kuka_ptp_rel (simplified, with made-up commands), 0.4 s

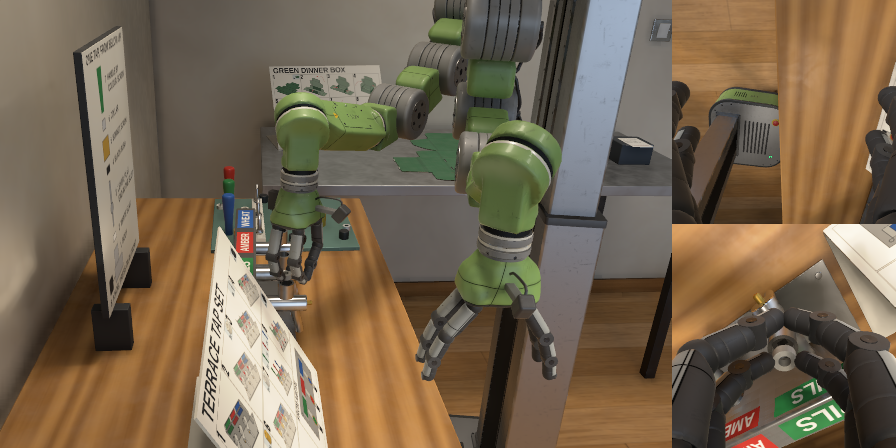R joints -59 43 14 46 136 126 128, 381 312 144, 1 3 -100, 39 92 3, 0, tips 18 -6 146, 18 7 146, -18 16 147, -18 -15 146. L joints 85 -22 86 51 117 151 -140, 115 596 188, 0 0 -100, 99 13 0, 126, tips 18 74 147, 18 -74 147, -18 -74 147, -18 74 147. Torso joints 762. Base. Camera 278 1280 648, 4 -92 -39, -100 -6 4

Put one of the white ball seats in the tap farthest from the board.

R: PTP_REL {A1 0.01, A2 -0.59, A3 -0.23, A4 0.60, A5 0.57, A6 -0.95, A7 0.59}
